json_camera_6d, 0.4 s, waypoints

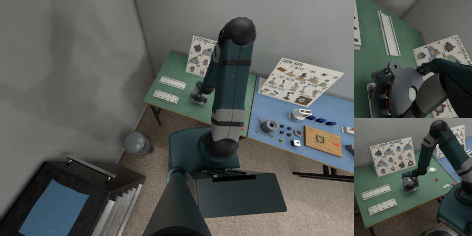R 183 -211 939, 21 31 93, -23 -90 36, 96, tips 15 -17 120, 21 110 122, 5 110 124. Base. Camera 927, 0 -36 -93
{"arm": {"position": [0.183, -0.211, 0.939], "rotation": [-0.949, 0.292, 0.118, -0.234, -0.904, 0.359], "gripper": 0.096, "thumb": [0.015, -0.017, 0.120], "index": [0.021, 0.110, 0.122], "middle": [0.005, 0.110, 0.124]}, "base": [0.000, 0.000, 0.000]}

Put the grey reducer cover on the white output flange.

{"arm": {"position": [0.183, -0.208, 0.948], "rotation": [-0.949, 0.292, 0.117, -0.234, -0.904, 0.359], "gripper": 0.096, "thumb": [0.013, -0.009, 0.122], "index": [0.020, 0.101, 0.125], "middle": [0.005, 0.101, 0.125]}, "base": [0.000, 0.000, 0.000]}
